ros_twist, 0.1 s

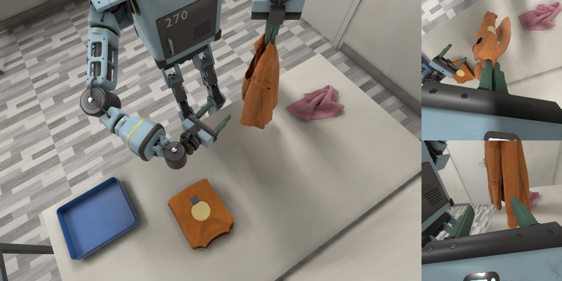R 481 -118 292, -32 95 -7, 95 32 -2, 70. L 491 50 520, 0 0 -100, 60 80 0, 3. Base. Camera 867 -329 999, -40 17 -90, 52 85 -7

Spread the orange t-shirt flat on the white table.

right_twist: {linear: {x: -0.010, y: 0.060, z: 0.009}, angular: {x: 0.09, y: 0.00, z: 0.00}}
right_gripper: {position: 0.040}
left_twist: {linear: {x: 0.000, y: 0.000, z: 0.000}, angular: {x: 0.00, y: 0.00, z: 0.00}}
left_gripper: {position: 0.000}
cmd_vel: {linear: {x: 0.000, y: 0.000}, angular: {z: 0.00}}
